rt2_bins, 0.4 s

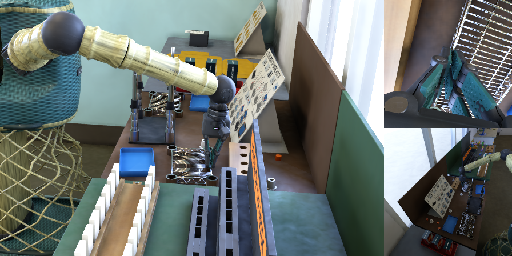R 742 -497 34, -8 -1 -100, -99 -9 8, 4. Base. Camera 747 -2013 753, -4 93 -38, 100 6 5

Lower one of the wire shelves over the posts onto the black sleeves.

0 128 128 168 128 128 128 255 128 128 128
